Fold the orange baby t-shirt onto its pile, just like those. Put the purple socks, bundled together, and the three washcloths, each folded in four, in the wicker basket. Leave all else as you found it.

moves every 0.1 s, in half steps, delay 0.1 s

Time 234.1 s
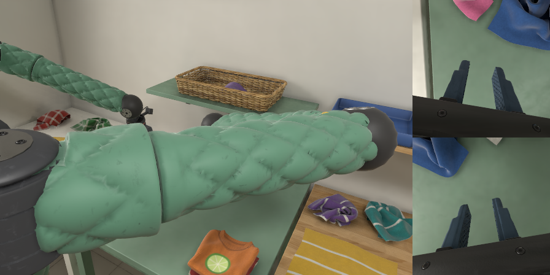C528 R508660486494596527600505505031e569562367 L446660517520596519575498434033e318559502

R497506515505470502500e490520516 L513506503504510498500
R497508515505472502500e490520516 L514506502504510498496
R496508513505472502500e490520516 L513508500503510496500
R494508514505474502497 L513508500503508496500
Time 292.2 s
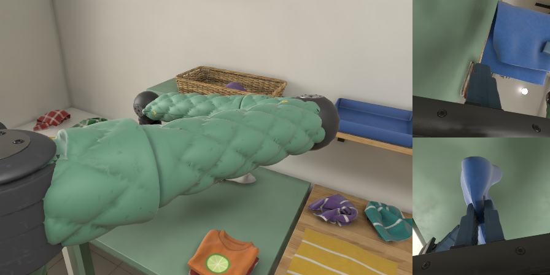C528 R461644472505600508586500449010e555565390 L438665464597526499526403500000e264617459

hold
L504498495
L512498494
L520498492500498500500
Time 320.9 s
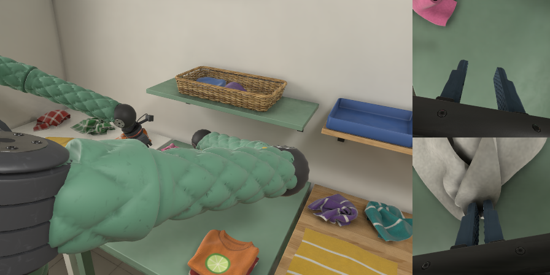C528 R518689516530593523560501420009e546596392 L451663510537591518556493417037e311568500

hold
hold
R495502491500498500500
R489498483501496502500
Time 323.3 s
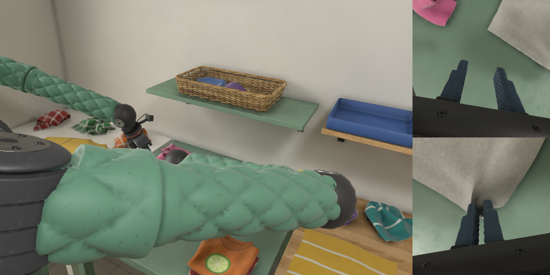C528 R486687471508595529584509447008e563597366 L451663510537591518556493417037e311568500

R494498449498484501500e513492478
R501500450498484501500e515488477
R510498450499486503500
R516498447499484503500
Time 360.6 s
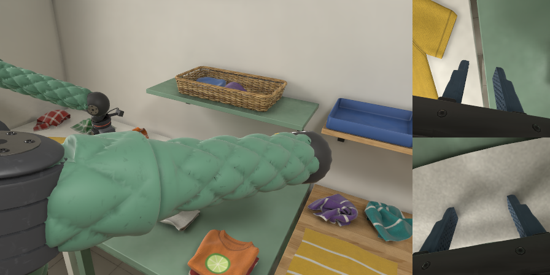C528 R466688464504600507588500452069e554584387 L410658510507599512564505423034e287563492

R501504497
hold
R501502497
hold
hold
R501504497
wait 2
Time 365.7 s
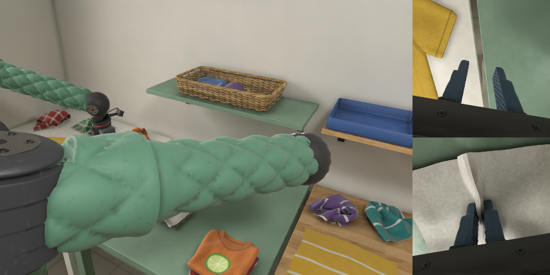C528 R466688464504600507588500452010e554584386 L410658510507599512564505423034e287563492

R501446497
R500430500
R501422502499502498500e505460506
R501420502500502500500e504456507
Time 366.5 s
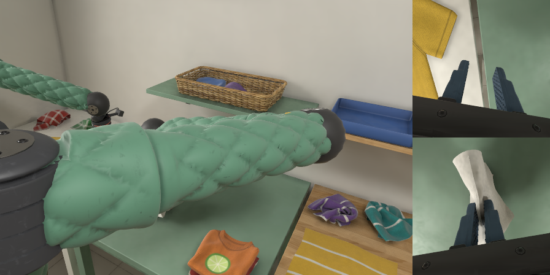C528 R466660466504600508587500451010e559568385 L410658510507599512564505423034e287563492

R502418508503500501500
R502418508504500503500e501462502
R501418511e501462502
R503420510502500504500e502466499 Le512502505
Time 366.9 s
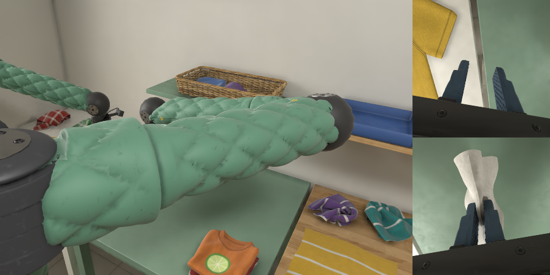C528 R466645468503599510587502451010e560561384 L410658510507599512564505423034e287563492

R504420512503500505500e502468499
R504420512503500505500
R503418514503502505500
R503420514505502504500
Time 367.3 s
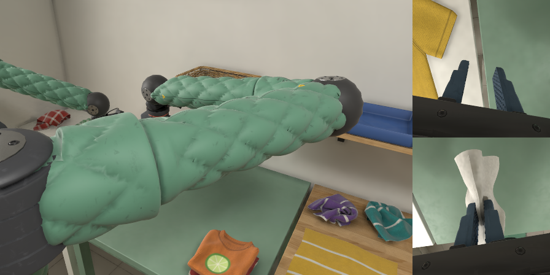C528 R467626471500599511587506451010e561551383 L410658510507599512564505423034e287563492

R503422514505500504500
R504422516503500505500
R505424518503500505500e498472501
R505426518505500504500
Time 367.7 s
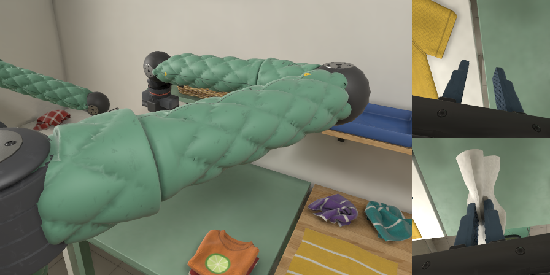C528 R467610475497599514586510450010e561544382 L410658510507599512564505423034e287563492

R505424518505500506500
R506424517504500507500
R508422520504500507500
R510418524505500506500
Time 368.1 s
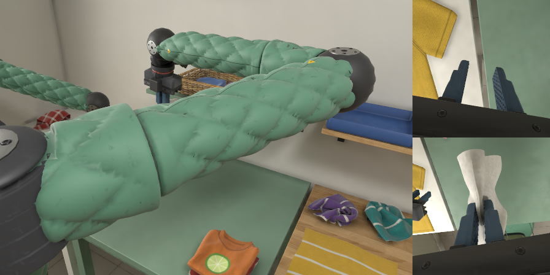C528 R469594480493598516586514451010e561538381 L410658510507599512564505423034e287563492

R511416526505500506500
R513414529505500506500e489476510
R513416534505500506500e487476514
R515418537506498508500e487480514
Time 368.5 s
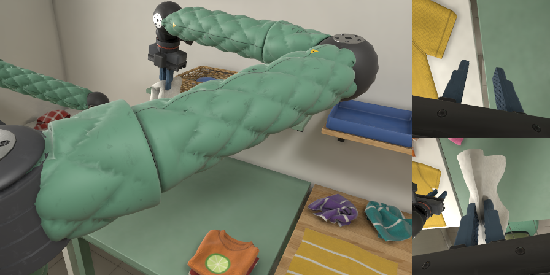C528 R471576487489597520585519451010e560531381 L410658510507599512564505423034e287563492

R516424537506498508500
R518432540506500508500
R519442542506500508500
R523456545506500508500
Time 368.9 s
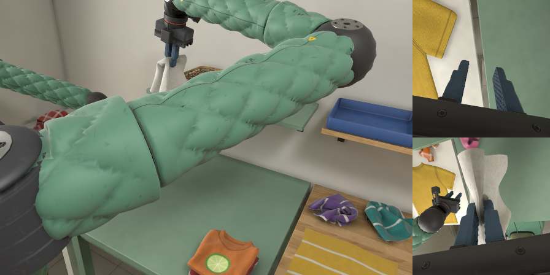C528 R474561496484596523584526453010e558528383 L410658510507599512564505423034e287563492

R525468548507500510500
R526480552509500509500
R529486557509500509500
R533488564509500509500
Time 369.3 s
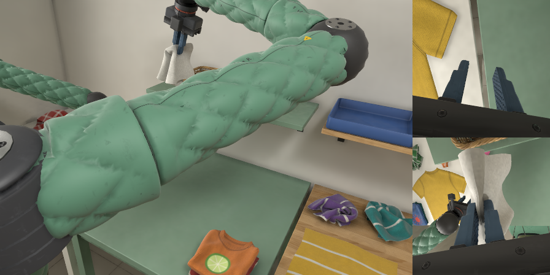C528 R480556507478594527583533454010e556530386 L410658510507599512564505423034e287563492

R535490568509500509500
R536490571509500509500
R537492573508500512500
R535496568509500513500
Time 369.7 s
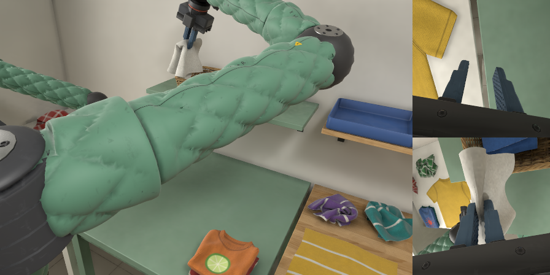C528 R487554523471590532580541457010e552533392 L410658510507599512564505423034e287563492

R530500563511500512500
R528508560513498516500
R523522558512498519500
R518532554510498520500
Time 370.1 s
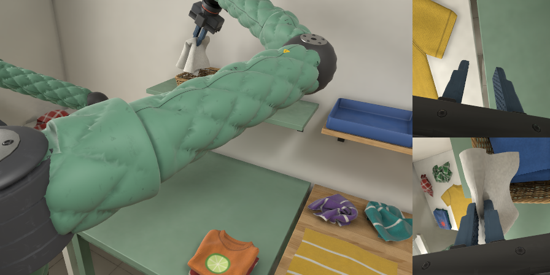C528 R494556537462585537576552461010e548541398 L410658510507599512564505423034e287563492

R515534546509500518500
R509526531510500515500
R506518520508500512500
R504508507
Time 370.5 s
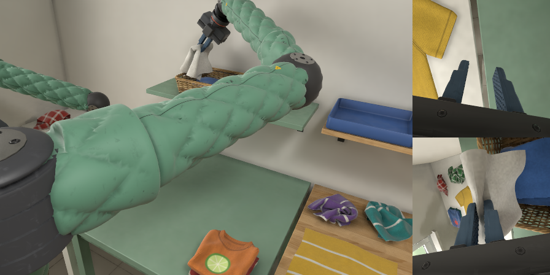C528 R496563547452577542569563464010e546549401 L410659510507599512564505423034e286563492

hold
hold
hold
hold
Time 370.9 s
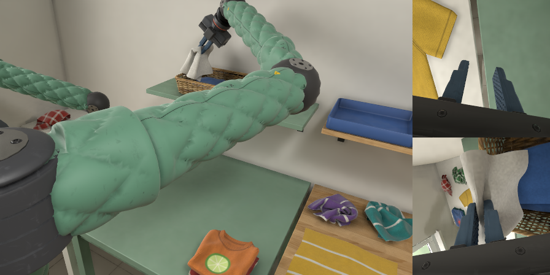C528 R497564548451576543569564465009e546550401 L410658510507599512564505423034e286563492

hold
hold
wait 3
R504490494498500496500
R507484492494500492500
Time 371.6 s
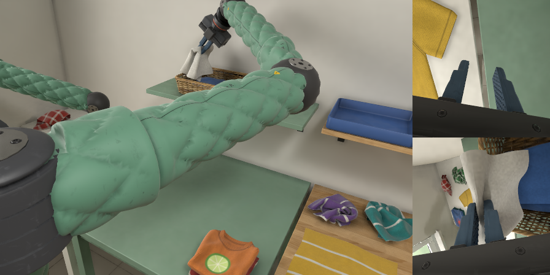C528 R497564548451576542569564465010e546550401 L410658510507599512564505423034e286563492

R508476489491500487500
R511474486488500481500
R513470486485500476500
R513470486484502472500
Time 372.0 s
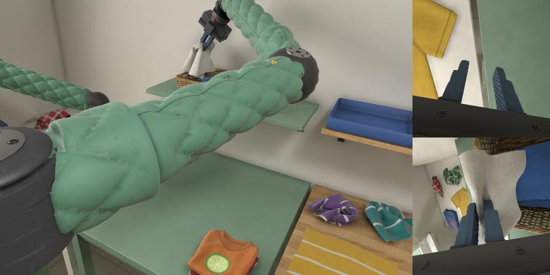C528 R498560546458583537574555461009e544543403 L410658510507599512564505423034e286563492

R512472487482502469500
R508478489482502469500
R504484494483502471500
R504488494483502471500
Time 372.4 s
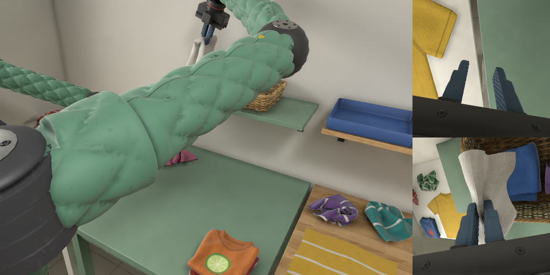C528 R500555545477594526583533455009e537531407 L410658510507599512564505423034e286563492

R502488495482502469500
R502490495484502468500
R500492496485502472500
R502492495488502477500
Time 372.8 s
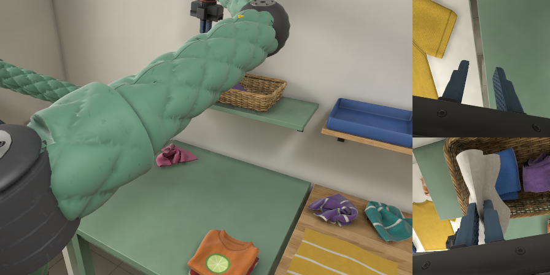C528 R501554544501599513587506451009e526520414 L410658510507599512564505423034e287563492

R502494495491502482500
R502496495493502486500
hold
hold
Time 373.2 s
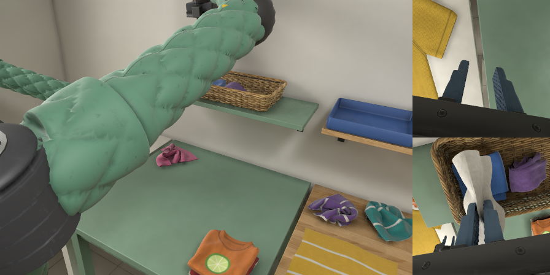C528 R501553544513599507586492450009e521518417 L410658510507599512564505423034e287563492

hold
hold
hold
R500498496499500498500
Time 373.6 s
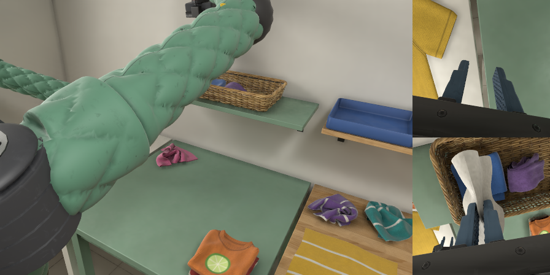C528 R501553544513599507586492450009e521518417 L410658510507599512564505423034e287563492

hold
hold
hold
hold
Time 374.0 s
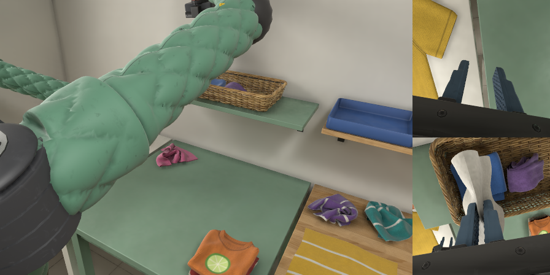C528 R501553545514599506586491450009e520518417 L410658510507599512564505423034e287563492

R496492484501500502500
R491486473502500504500
R486476460504500507500
R478472448505500509500e523496484
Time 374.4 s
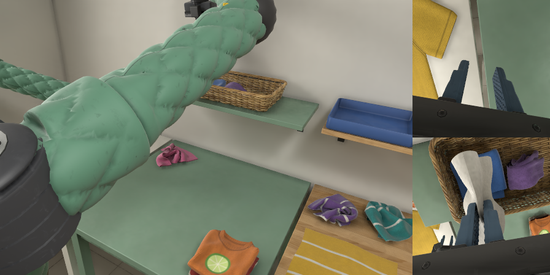C528 R499552541512599507586493450009e525517413 L410658510507599512564505423034e287563492

R474474437505500509500
R471478430502500508500
R468486424
R465494423497500504500
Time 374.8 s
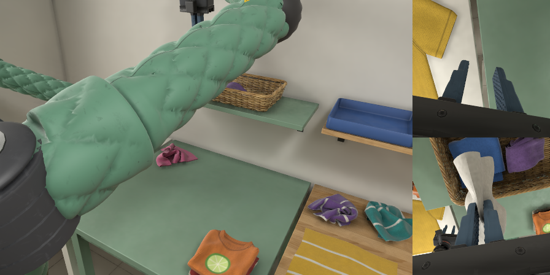C528 R494547528507599510586499449009e536514403 L410658510507599512564505423034e287562492

R466500421496500505500
R466502416494500505500
R467504414492500506500
R468506415491500505500
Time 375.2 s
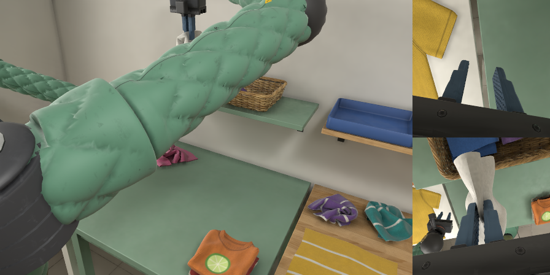C528 R487548514505600508586500449009e542514397 L410658510507599512564505423034e287562492

R470508419491500505500
R471508425490500507500
R474510437490500507500e512514492
R475518443489498505500e510514493
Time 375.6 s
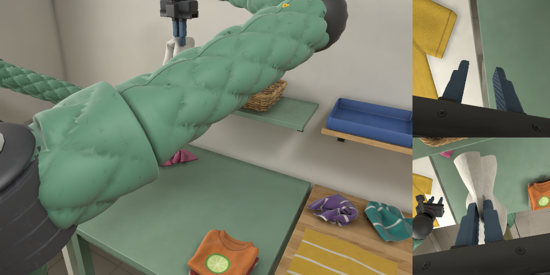C528 R480550495501600501586500449009e549516390 L410658510507599512564505423034e287563492

R478528448491500505500
R479540450492500506500
R480554452490500507500
R483564453490500507500
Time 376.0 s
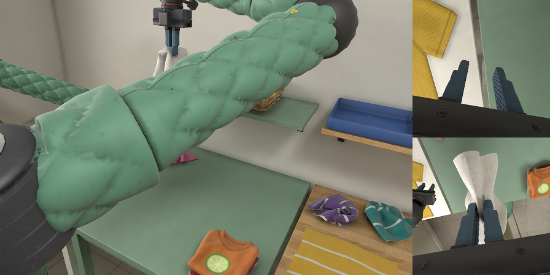C528 R475558485497600495587500450009e553520387 L410658510507599512564505423034e287563492

R482576455489500505500
R484580459489500505500
R484582463488500506500
R485584467488500508500
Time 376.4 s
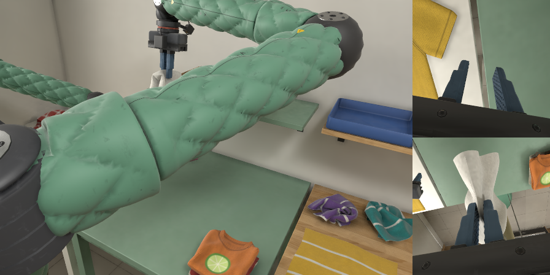C528 R471575477493599487586499450009e556530386 L410658510507599512564505423034e287563492

R489582470490500507500
R492582471488500508500
R494578474488500508500e502554508
R493574477487500509500e498548510
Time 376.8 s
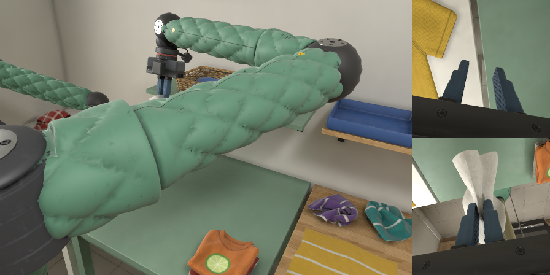C528 R469593471488597478587500450009e558541386 L410658510507599512564505423034e287563492

R494570479487500509500e497550511
R494572479486500507500e494562514
R494572480485500510500e495562512
R497574481483500511500 L501496497
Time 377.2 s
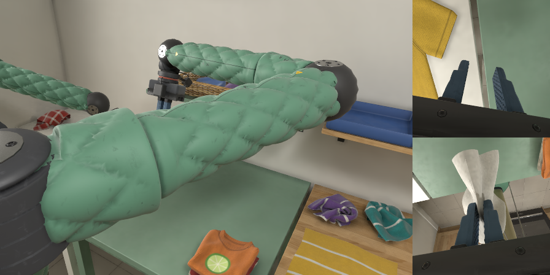C528 R467607468483594470587500450009e558549387 L410658510507599512564505423034e287563492

R498574483483500511500
R498574483483500511500
R499572485483502511500
R500574487481500512500
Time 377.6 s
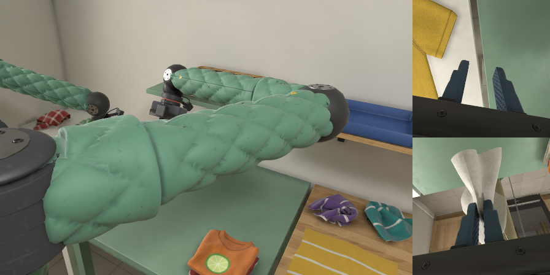C528 R467626464475587457587500450009e557564388 L410658510507599512564505423034e287563492

R499568489482500509500
R500558491484500508500
R502544495489500505500
R502530495492500506500
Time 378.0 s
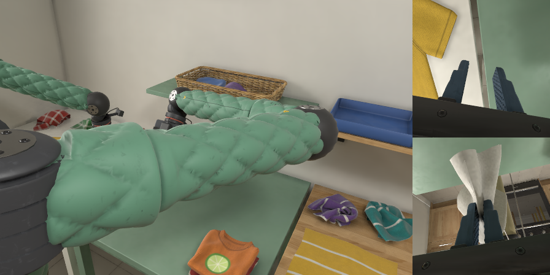C528 R467640463469578446586500450009e555574390 L410658510507599512564505423034e287563492

R501512497
hold
hold
hold
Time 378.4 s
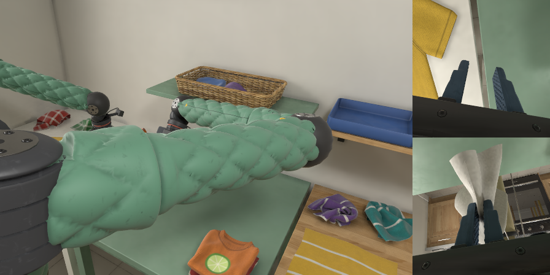C528 R467643463467576444587500450009e554575390 L410658510507599512564505423034e287563492

hold
hold
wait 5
R502500499
R504506500
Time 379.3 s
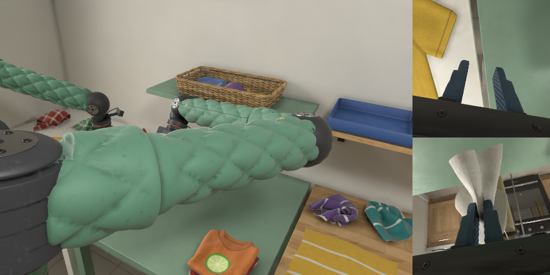C528 R467643463467576444587500450009e554575390 L410658510507599512564505423034e287563492

R505512502498500501500
R506516504
R507520505498500501500
R507524505
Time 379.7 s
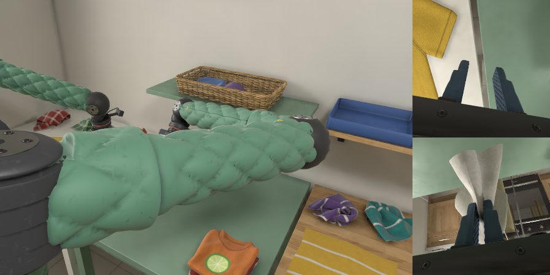C528 R468647464467576443587500450009e553577391 L410658510507599512564505423034e287563492

R506526504498500501500
R505526502
R504526500
R504524500500502500500
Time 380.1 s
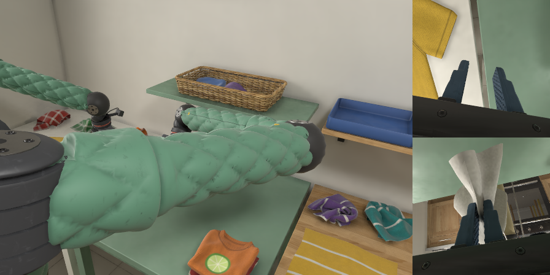C528 R469653465467575443587500450009e552581391 L410658510507599512564505423034e287563492

R504524500
R503524501498500501500
R502524499
R501526497
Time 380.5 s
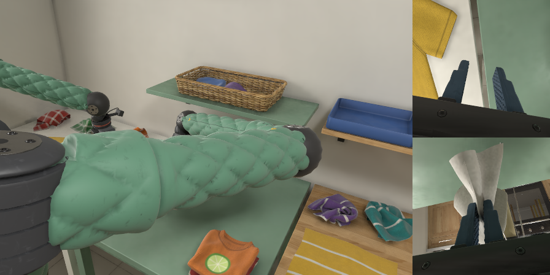C528 R470659466466574442586500450009e550584392 L410658510507599512564505423034e287563492

R501526497
R500526496
R499524494
R498526492
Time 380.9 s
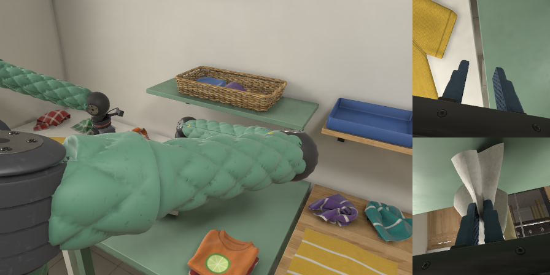C528 R470665465466574442586500450009e549587392 L410658510507599512564505423034e287563492

R498526492
R498526492e486514512
R496522493
R496518493
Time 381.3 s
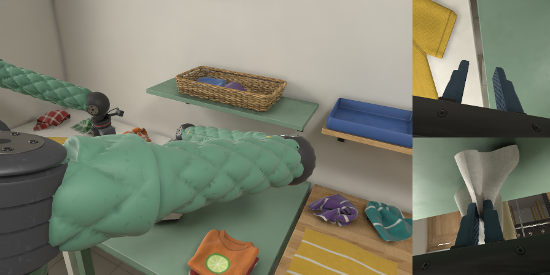C528 R469671464466574442586500450009e548589392 L410658510507599512564505423034e287563492

R498514492
R499510494
hold
hold
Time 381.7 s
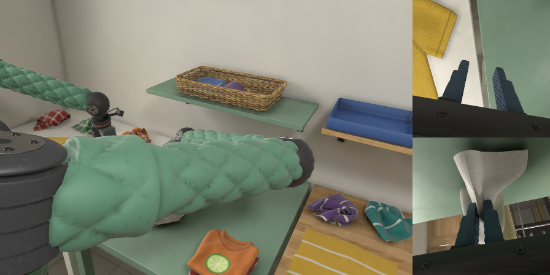C528 R468674464466574442586500450009e548591392 L410658510507599512564505423034e287563492

hold
hold
R501488497502500499500 L503496496500502500500
R502478495506500499500 L505496493497506499500
R504464494510498497500 L509496491495510496500
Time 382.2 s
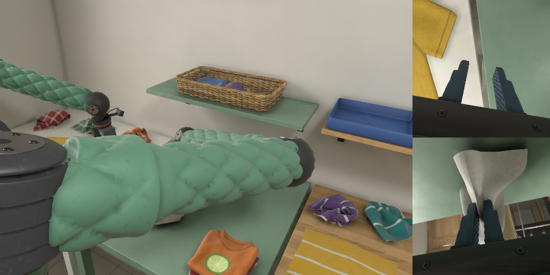C528 R468673464467575443586500450009e548590392 L410658510508599512563504423034e287563492

R505456493510496497500 L511498490496514493500
R508446494513494498500 L512498487495516491500
R508444494515492499500 L512498485493518490500
R508446494517492498500 L513498486493520490500
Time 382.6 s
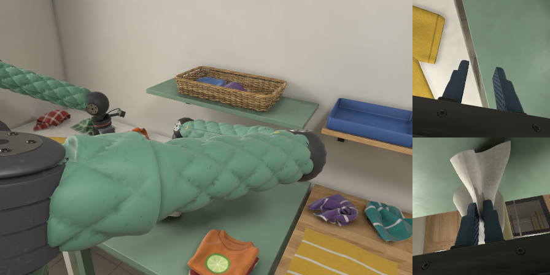C528 R470663463470580448588502453009e552584389 L413658508514599507555498416034e286563491

R510452493515490499500 L515498486492520488500
R510456493516488501500 L517498485494520488500
R510462493516486501500 L515496486495520487500
R509466491516486501500 L517496485495518487500
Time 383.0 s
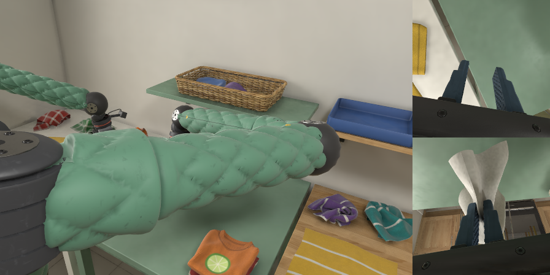C528 R472653462475587457592508461009e558576384 L416658505524597498539488409034e284565490

R510468493516482501500 L516496483495518487500
R512472494516480501500 L516496483495520487500
R514474493519478502500 L516496483496520484500
R514476493519476502500 L516494483498520483500e505506502
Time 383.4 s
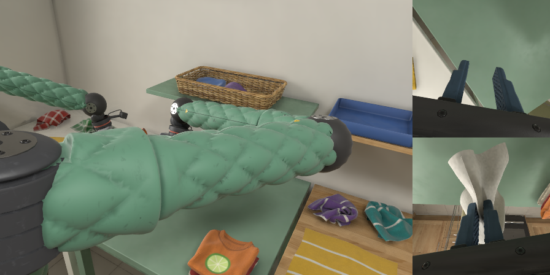C528 R474647461480592466596512476009e561572381 L420658502533594491524482405034e282567489

R514476493517472503500 L516496483498520483500e505508502
R515476494517472503500 L516494483498518483500
R512478494517470503500 L518496482498518483500
R512480494516470501500 L517496480498518483500
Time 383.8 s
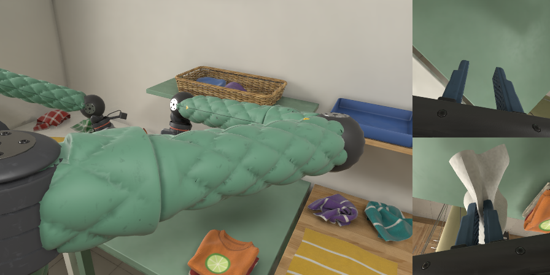C528 R477643460485595474599515498009e564569377 L423658499543589484508479403034e281569489

R515482494516468501500 L519496479498518483500
R515482494514468502500e505488493 L519494479499518480500
R514482493514468502500 L521494480499518480500
R514484493513470500500 L520496478500518482500
